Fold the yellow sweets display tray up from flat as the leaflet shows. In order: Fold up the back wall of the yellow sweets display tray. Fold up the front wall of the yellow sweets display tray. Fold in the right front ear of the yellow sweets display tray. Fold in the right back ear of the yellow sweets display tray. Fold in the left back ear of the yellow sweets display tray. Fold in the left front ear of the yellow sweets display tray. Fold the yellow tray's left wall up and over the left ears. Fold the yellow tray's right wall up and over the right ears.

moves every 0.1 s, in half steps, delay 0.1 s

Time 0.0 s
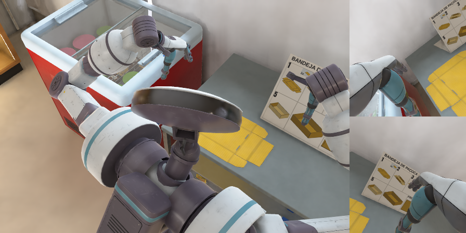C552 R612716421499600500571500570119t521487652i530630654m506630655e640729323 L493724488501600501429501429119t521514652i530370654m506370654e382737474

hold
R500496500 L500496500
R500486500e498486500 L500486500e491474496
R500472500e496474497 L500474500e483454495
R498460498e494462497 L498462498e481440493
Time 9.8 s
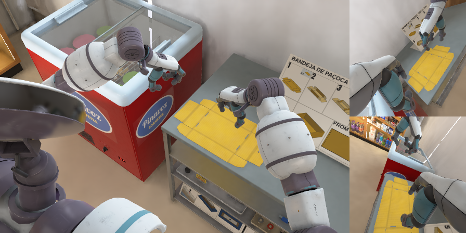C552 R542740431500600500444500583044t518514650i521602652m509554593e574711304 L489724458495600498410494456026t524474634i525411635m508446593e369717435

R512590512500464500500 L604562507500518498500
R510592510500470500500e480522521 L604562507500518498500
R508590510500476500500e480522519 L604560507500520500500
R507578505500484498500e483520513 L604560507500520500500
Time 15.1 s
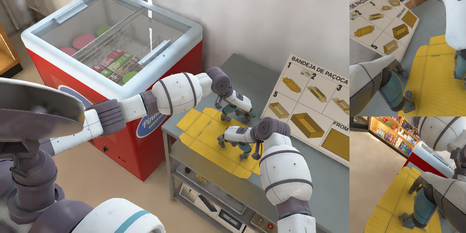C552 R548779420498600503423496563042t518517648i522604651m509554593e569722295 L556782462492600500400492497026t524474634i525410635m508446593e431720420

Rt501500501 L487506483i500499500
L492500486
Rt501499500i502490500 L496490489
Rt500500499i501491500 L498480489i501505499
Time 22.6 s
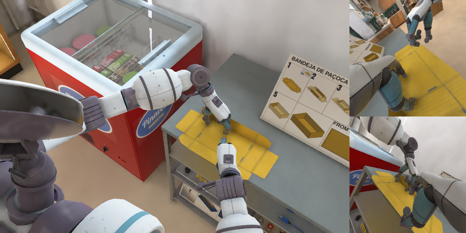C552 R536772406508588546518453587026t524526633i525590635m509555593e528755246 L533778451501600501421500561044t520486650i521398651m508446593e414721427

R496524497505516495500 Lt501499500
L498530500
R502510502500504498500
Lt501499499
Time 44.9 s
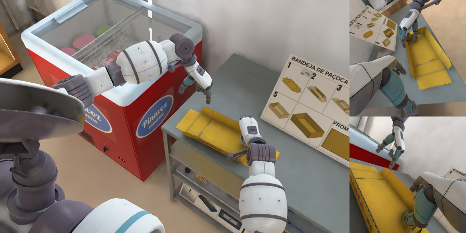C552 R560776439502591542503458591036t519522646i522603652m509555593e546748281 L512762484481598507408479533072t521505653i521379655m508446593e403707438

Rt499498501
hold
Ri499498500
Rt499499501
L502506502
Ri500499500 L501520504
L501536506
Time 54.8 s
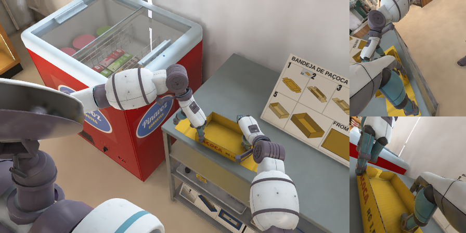C552 R559775439495591542487458590044t522514645i521603652m509555593e556740282 L504767439483598512420479556072t521505653i522379654m508446593e385721433

Rt499487501 L482504489e477498502
Rt499486501 L476504500
Rt499487501 L468502510
Rt499484501 L455502522498500500500
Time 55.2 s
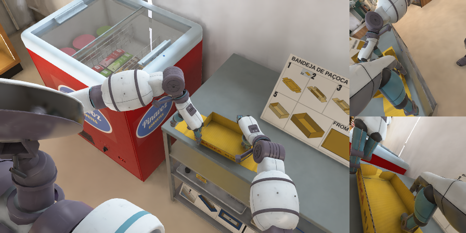C552 R559775439495591542487458590044t522514645i521602652m509555593e556739282 L500767438483598512420479556072t521505653i521379654m508446593e380720433

Rt499487501 L448506531496500497500t500498500i500503500
Rt499486501 L456520541493500493500t500494500i500506500
Rt499487501 L469538547490500488500t500491500i500509500
R500526500502498502500t499484501 L482548554489500484500t500490500i500510500
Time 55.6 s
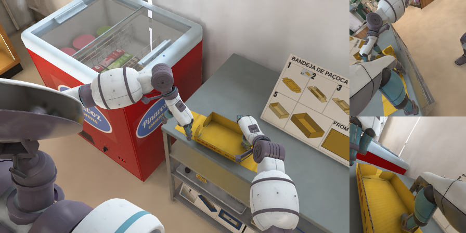C552 R559775439495591542487458590044t521514645i521602652m509555593e556739282 L490769444487599509419484557066t522501653i521384655m508446593e370721432

Rt499487501 L494546554487500481500t500489500i500510500
Rt499486501 L512536555489500484500t500490498i500511495
Rt500487501 L530524556490500486500t500489491i501511489
Rt500488500 L545516557492500486500t502490485i503510484
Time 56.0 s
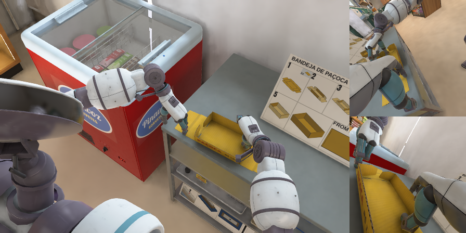C552 R559775439495591542487458590044t521514645i521603652m509555593e556739282 L492777456500600500418500558042t522486651i522400650m508446593e372725430

Rt500485501 L547512553492498488500t502491482i503509485
Rt500486501 L541508544494498491500t502496490i502503492
Rt499486501i500499499 L529506532497500493500t501495494i501503497
Ri500499500 L515504517t500494497i499500502m500500499
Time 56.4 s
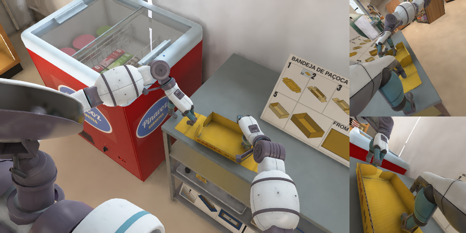C552 R559775439495591542487458590044t522514645i521603652m509555593e556739282 L499778464506600495418508557030t524477635i525408636m508446593e382725430

Rt499487501 Lt500490496i500505501m500500497
Rt499483501 L504502503500500500500t500500499i500501499m501500500
Rt499486501 Lt501500500i501503497m500501500
R500526500i500501500 Lt501495499i502508495m500500498
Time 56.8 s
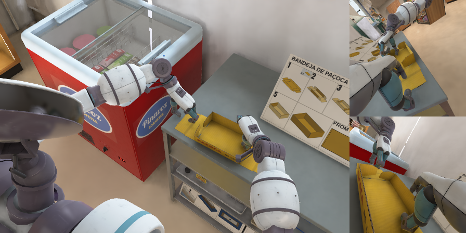C552 R559775439495591542487458590044t521514646i521602652m509555593e556739282 L500778465507600495418509557022t524471632i525411636m509446592e383725430

Rt500483501i500501500 Lt500502501i500499500m500500501
Rt500484501
Rt500486501
Rt499483501 L504504503
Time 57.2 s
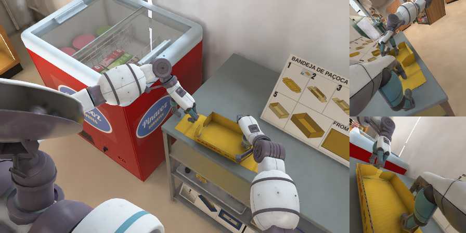C552 R559775439495591542487458590044t522514646i521603652m509555593e556739282 L501778465507600495418509557024t524473633i525411635m509446593e383725430

Rt499487501
Rt499484501i500499500
hold
Rt500486500
Rt500487500
Rt500486501 L503510505
Rt499482501 L503518505500498500500
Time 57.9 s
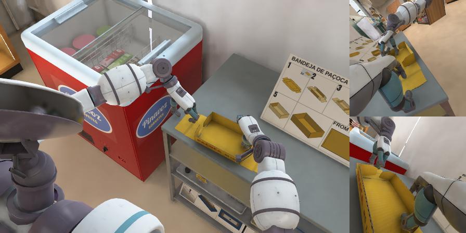C552 R559775439495591542487458590044t522514646i521602652m509555593e556739282 L501779465507600495418509557025t524474634i525410635m509446593e383725430

Rt499484501 L505522505e502500500
Rt499486501 L506522503
Rt499482501 L510514500
Rt499484500 L518510489
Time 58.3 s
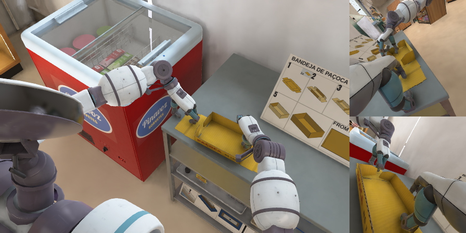C552 R559775439495591542487458590044t522514646i521602652m509555593e556739282 L501782466507600495418509556025t524474633i525410635m509446593e384725430

Rt499486500 L523508486
Rt500484500 L523508488
Rt500486500 L518502491
L516492491
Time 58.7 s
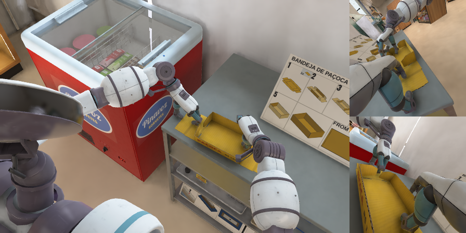C552 R559775439495591542487458590045t520513646i521602652m509555593e556739282 L504782464507600496418508556028t525476634i525410635m509446593e386725430

L516480493t499497499
Rt502484501 L518470493t499496498
Rt503487501 L523466488497500495500t498496497
Rt504489501i501500499 L527468485492502490500t498495497
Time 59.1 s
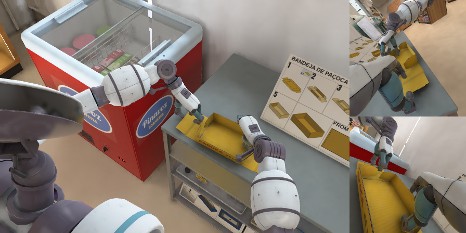C552 R559775439495591541487458590047t518511646i521602652m509555593e557739282 L506776462508600495418510556028t525477635i525410635m509446593e386724430

Rt505488501 L506480499488502486500t498495497
Rt506489501 L474496522487500483500
Rt506489501 L455524533490500486500
Rt506485501i500500501 L467544527494500491500t501501501
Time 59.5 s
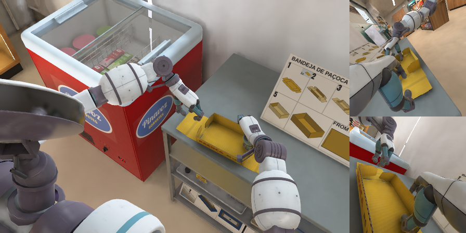C552 R560775439495591541487458590047t520511646i522602651m509555593e557739282 L502775465519597488420522556023t523472632i525410635m509446593e382727429

Rt505488501i499500501 L488546510497500495500
Rt506487501 L499528504
Rt507489500 L504506503500500500500t500501501
Rt507485500
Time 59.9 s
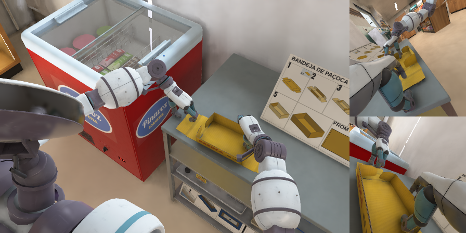C552 R560775439495591541486458590047t520511646i521603652m509555593e557739282 L502779466520597487420524555025t524473633i525410635m509446593e382729427

Rt507488500
Lt500501500
Rt507490501
L506508499503500507500
Rt508490501 L512516492509498516500e504486511
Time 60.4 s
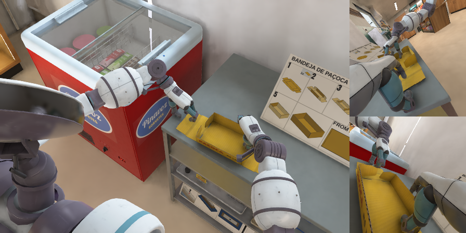C552 R560775439495591541486458590048t520511646i521603652m509555593e557739282 L502779466520597487420524555025t524474633i525410635m509446593e382728428

Rt506486501 L519516485511498516500
Rt506489501 L521510485508500512500
Rt505490500 L518500489
Rt505489500 L515490495500500500500
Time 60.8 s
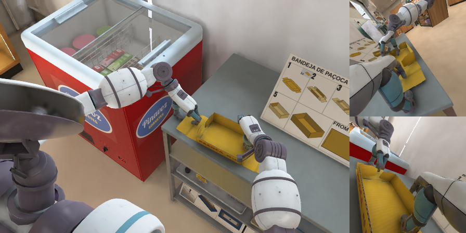C552 R560775439495591541486458590048t520510646i521603652m509555593e557739282 L504782463511599493418513556026t524474633i525410635m509446593e385727429

L513476494495500493500
Rt506490501 L520462489492500488500
Rt506491501 L532452481489500484500
Rt506491501 L543442475487500481500t500498499
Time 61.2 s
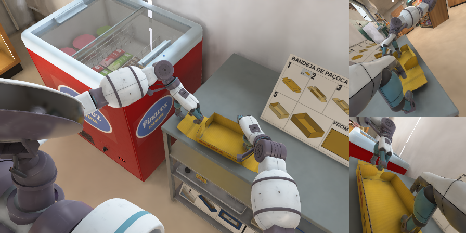C552 R559775439495591541486459590048t519510645i521603652m509555593e557739282 L508774461517598489419520555027t525475634i525410635m509446593e385727429

Ri501499500 L550448468487500481500
L550456468490500486500t499498500
Rt506488501 L548468470494500491500
Rt505490500 L545476474
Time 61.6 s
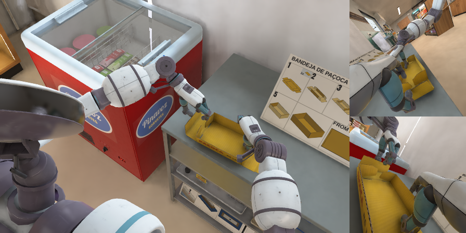C552 R560775439495591541486458590048t520510645i522602652m509555593e557739282 L517764455526595483421531554025t524474633i525410635m509446593e389728427

Rt505491500 L523490488498500500500e511494504
L495504507502500502500
Rt506492500 L462516528503500505500
L447522537503500507500
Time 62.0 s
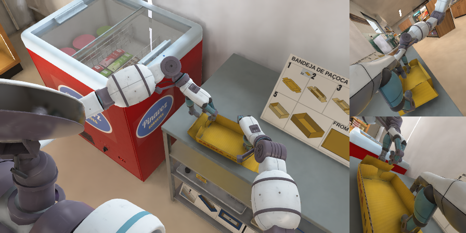C552 R560776439495591541486458590047t520511643i522602652m509555593e557739282 L518763454525595483421530554025t524473633i525410635m509446593e388727428

Rt505490501 L437516544503500507500
Ri499499499 L437504546503500505500
Rt505491501 L437494546t501500500
L437492546
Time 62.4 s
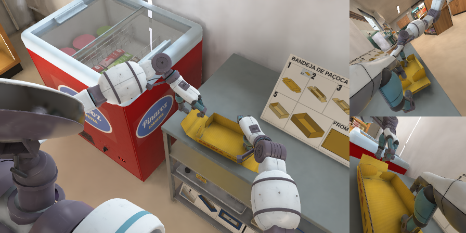C552 R559776439495591542486458590047t519510643i521602651m509555593e557739282 L506764462522596486420527554025t524473633i525410635m509446593e380726430

Rt505489501 L442494542500500502500e463482512
L451496536t500501500
Ri500500501 L467498525
Rt506489502
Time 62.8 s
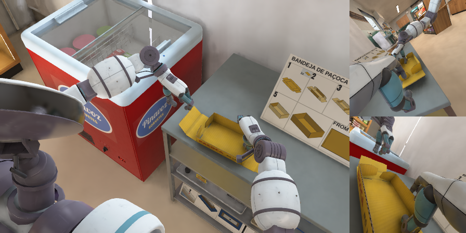C552 R559775439495591542486458590048t519510643i521602651m509555593e557739282 L494763470522597486420526554025t524474633i525410635m509446593e374723432

hold
Rt507489501
hold
hold
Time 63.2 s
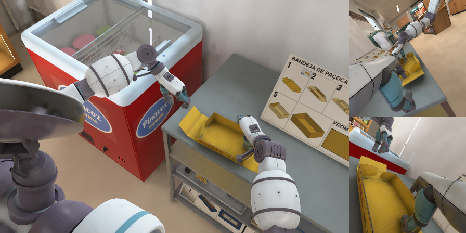C552 R559775439495591542486458590048t519510643i521602652m509555593e557739282 L494763470522597486420526554026t524474633i525410635m509446593e374723432

Lt500503505i498495507
Rt507489501 Lt500514516i497482517
Lt500528519i497469517
Lt500534513i499469509
Lt499525504i500482502
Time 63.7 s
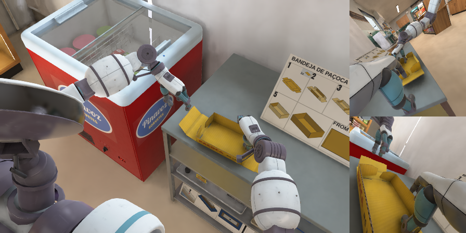C552 R559775439495591542486458590048t519510643i521602652m509555593e557739282 L494763470522597486420526554058t524494651i521384653m509446593e374723432

Lt497512499i500491499
Lt497505499
hold
hold
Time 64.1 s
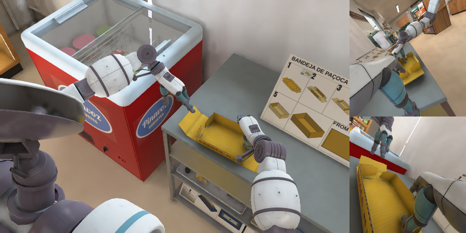C552 R559775439495591542486458590048t519510643i521602652m509555593e557739282 L494763470522597486420526554084t522513652i521370653m509446593e374723432

L499504504t500493502i500502501
L497504504t500490502i500505502
L495504503498500500500t500489501i500508502
Rt507489501 L495504503t500490500i500510501
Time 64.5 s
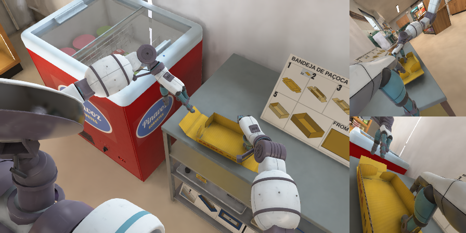C552 R559775439495591542486458590048t519510643i521602652m509555593e557739282 L494763470522597486420526554076t521506654i521374654m509446593e374723431

L495504505t500491499i500510500
Rt508489501 L497504506t500491500i500507499
L497504504498500498500t500490500i500507499
L495506503t500489500i500508500
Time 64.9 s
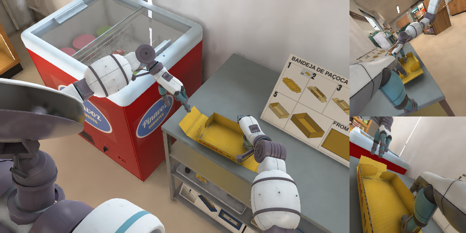C552 R559775439495591542486458590048t520510643i521602652m509555593e557739282 L492763471522596485420527554056t521493653i522388655m509446593e373723431

L495506503t500490500i500510500
L495504503t500491500i500511500
L497504504t500491500i500511500
L495504503t500491500i500511500
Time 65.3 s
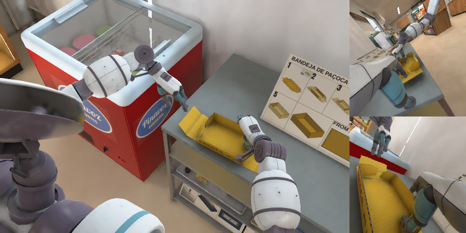C552 R559775439495591542486458590048t520510643i521602652m509555593e557739282 L491764471523596485420528554040t521483653i522399655m509446593e372724431

L495504503498500498500t500491500i501511500
L495504503t500491500i501511500
L497506504t500491500i501505500
L497506504t500497500i500505500
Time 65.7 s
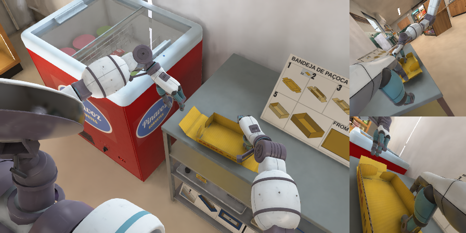C552 R559775439495591542486458590048t520510643i521602652m509555593e557739282 L490764471524596484421529554021t521471654i523413655m509446593e371724431

L500516502t500497500i500504500
L502528502t500498499i500504499m500500499
L504538499t501490498i502511498m500500497
L504542499t500499500i500501500m499500500
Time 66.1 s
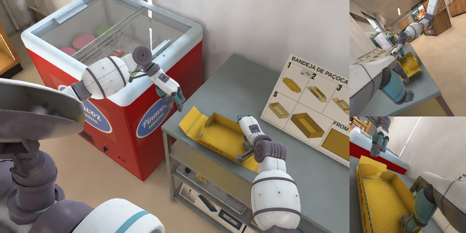C552 R559775439495591542486458590048t520510643i521602652m509555593e557739282 L490767471524596484421529554016t521468653i523417654m509446593e372725430

L504540499t501494499i501505499m500500499
L506534499t499504501i499495501m500500502
L518518493
L527504485498500500500
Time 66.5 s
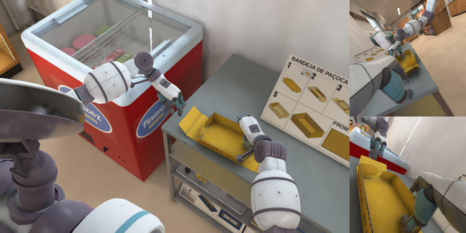C552 R559775439495591542486458590048t520510643i521602652m509555593e557739282 L491774471524596484421529554011t522464653i523420654m509446592e374728428

L534484480494500491500
L534470480490500486500e507508495
L536464478492500488500e508502499
L538464478
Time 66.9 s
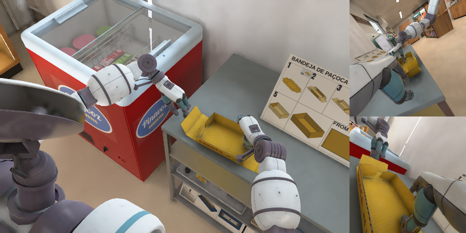C552 R559775439495591542486458590048t520510643i521602652m509555593e557739282 L498769466530593479423537552015t521467653i523417655m509446593e376729427

L541468477
L541472477502500502500
L541476475503498505500
L543478473505500507500
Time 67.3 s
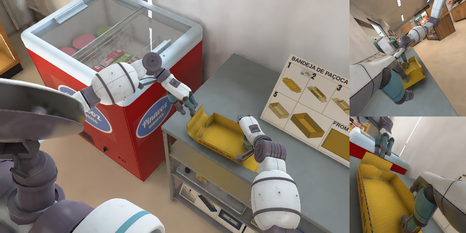C552 R560775439495591542486458590048t520510643i521602652m509555593e557739282 L505763461530593480423536553015t521467653i523418655m509446593e380728428

L543484473506500509500i500499501
L545486474506500511500
L546496472506500511500
L545500474506500509500
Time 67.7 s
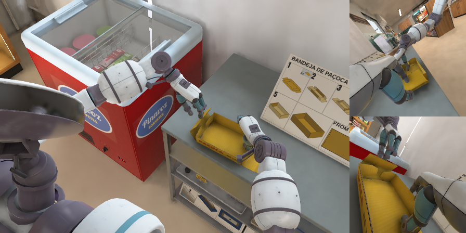C552 R560775439495591542486458590048t520510643i521602652m509555593e557739282 L513760456523596484420529553015t521467653i523418655m509446593e386726430

L538504478506500509500
L529506483507500507500i499499500e521488506
L525520486505500505500
L522534490502500502500
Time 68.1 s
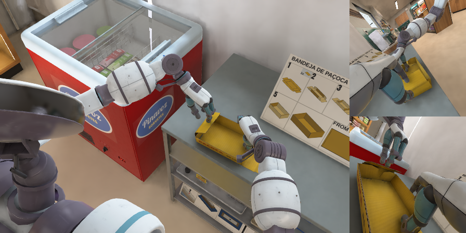C552 R560775439495591542486458590048t520510643i521602652m509555593e557739282 L520760451518598488419521555015t521467653i523417655m509446593e391724430

Rt507489501 L516550491
L509550497
Ri501500500 L500548502500500498500i499499499
L493552505498500498500t500498500i500502500
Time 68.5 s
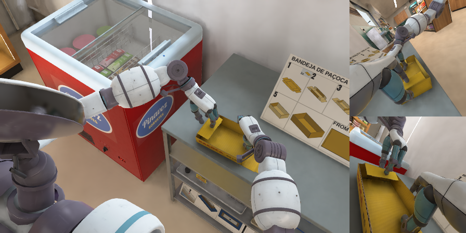C552 R559775439495591542486458590048t520510644i521602652m509555593e556739282 L523766449519597488420523555015t521467653i523417655m509446593e393726428

L490550508496498497500t500494500i500504500
L488546510498498500500i500503501
L492544509500500502500t500495500i500499500
Ri500500499 L497544506t500495500
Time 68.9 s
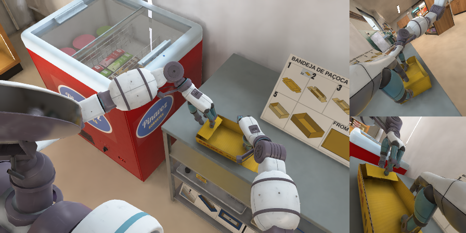C552 R559775439495591542486458590048t520510644i522602652m509555593e556739282 L521768450525595484421530554012t521462653i522412656m509446593e391729426

Lt500496500
Lt500496500i500502500
Lt500496500i500501500
Lt500496500
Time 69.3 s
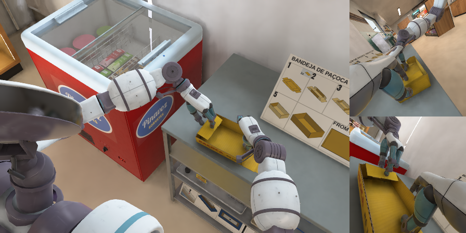C552 R559775439495591542486458590048t520510644i521602651m509555593e556739282 L521768450525595483421530554010t521457653i522408655m509446593e391729426

Lt500496500i500501500
Ri500500501 Lt500496500i500501500
Lt500496500i500501500
Lt500497499i501506500
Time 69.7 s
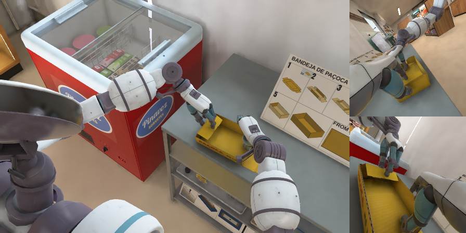C552 R559775439495591542486458590048t520510644i521603652m509555593e557739282 L521769451525595484421530554008t522453654i521404655m509446593e391729426

Lt500496498i501508499m500500498
R498524502501506504500 L504530501t500498498i501509499
R502522502501512504500 L506526499t500505499i501511500m500500499
R501520504502518502500 L507522497t500501500i500501501m500500501
R503518505502520502500 L509518496t501495499i501505500m499500500
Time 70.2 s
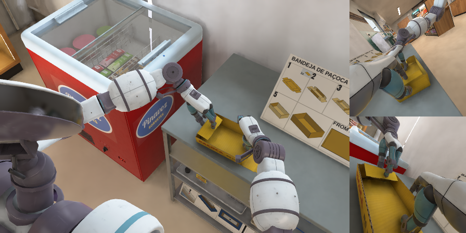C552 R560775439497591542492458590049t521509644i521603652m509555593e554741282 L521769450525596484421530554010t522456653i521406654m509446592e392729426

R504516503502522502500t506489501 L509516496t500493499m500500498
R504514503502522502500t505490501 L511510494m500500497
R502504500502520502500 L511506494m500500497
R500486500500512502500t503491500 L512504492i500503500m500500497
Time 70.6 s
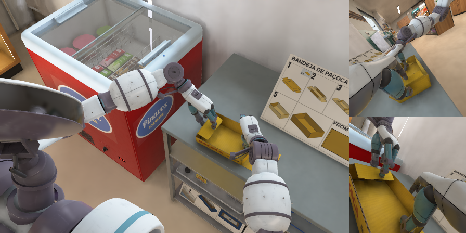C552 R561775439502591542503458591051t521507645i521603652m509555593e547747282 L522769450523596485420528554011t522457654i522406654m509446590e392729426

R498466498494510501500t500496500 L511502494
R498446500486512501500t498501501 L507502495m500500498
R492442497477516504500t498511504 L500502500502500502500t501494498
R491446494473520503500t497508505 L498504500i501505500m500500499
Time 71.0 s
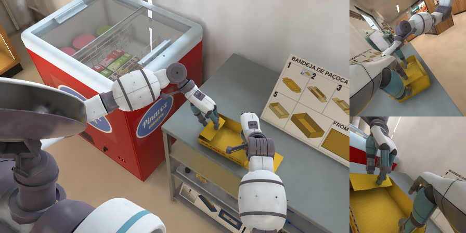C552 R561767439504593536511464593056t522502646i521602652m509555593e546748286 L524768449522596485420527554009t521454653i521405654m509446587e393729426

R487462492473524503500t500507504 Lm500500499
R482484487475528506500t501506502 L500504500
R479500484477530506500
R475510481479530506500
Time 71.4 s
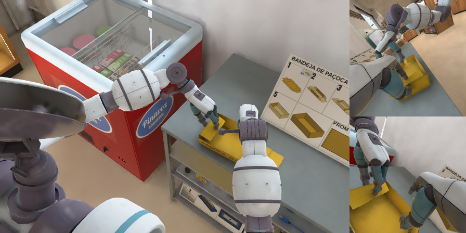C552 R558761436505598519528481594046t522512650i521602652m509555593e544749294 L524768449522596485420526554008t521453653i522405655m509446586e393728427

R475514479481532507500t499501500
R475514479481532507500t498500500
R479514482482528507500t497500500
R482512487485522505500
